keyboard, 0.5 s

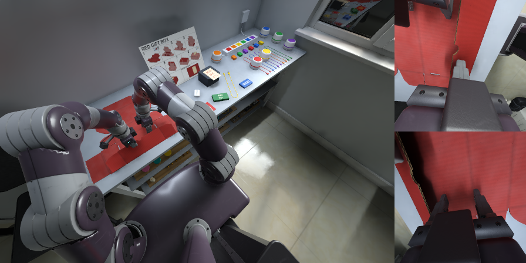R -302 689 422, -17 98 -13, -62 0 79, 61. L -334 651 301, 0 100 -1, 62 -1 -79, 0. Base. Camera 706, 0 86 51, 100 0 0

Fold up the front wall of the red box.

L> d31 r21 s91 z30
